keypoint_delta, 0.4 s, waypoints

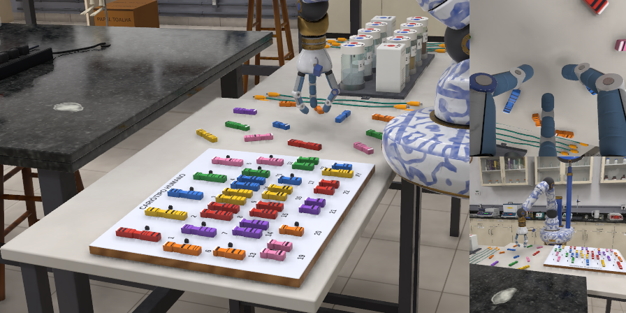R 168 585 1869, 0 100 1, -87 0 49, 41, tips 0 -29 147, 24 14 147, -25 14 147. Base. Camera 1506, -2 35 93, 100 5 0

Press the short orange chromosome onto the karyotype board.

R527506636495500485506500515t500500500i500500500m500499500 B500500500
